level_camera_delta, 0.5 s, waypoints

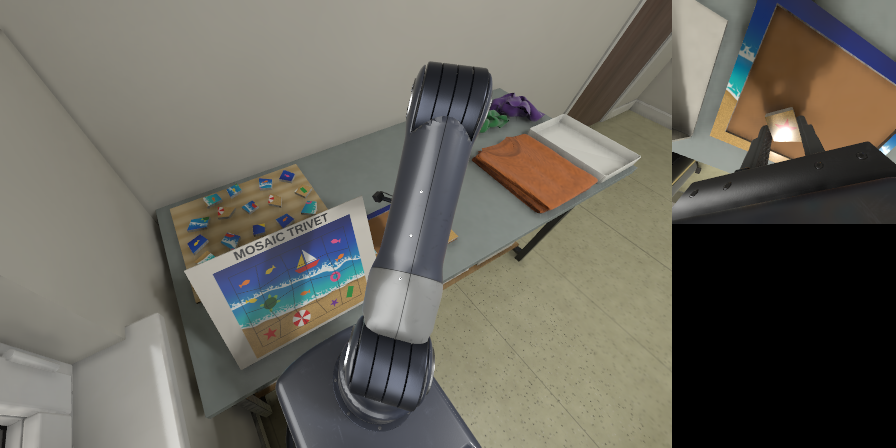R 190 743 513, 0 100 0, 25 0 97, 38. Base. Head -29 53. Camera 1590, 0 80 60, 100 0 0

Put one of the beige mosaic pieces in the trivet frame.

R494484484500473500494 B500501500 E502498
